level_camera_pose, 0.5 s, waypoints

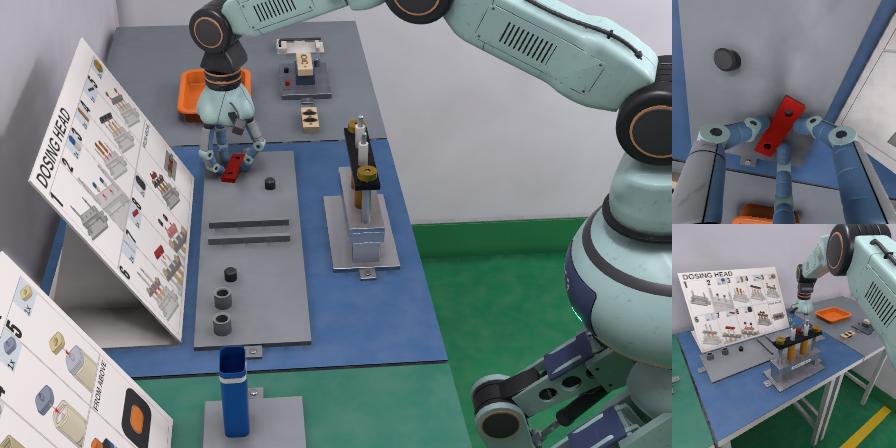R -178 796 1347, 0 100 0, -99 0 17, 32, tips 0 -27 147, 18 11 147, -21 12 147. Camera 811, 0 56 83, 100 -1 0
R455699587500600500401500517032t500500500i500500500m500500500

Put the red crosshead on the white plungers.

R455699587500600500401500517010t500507498i493496497m508495497
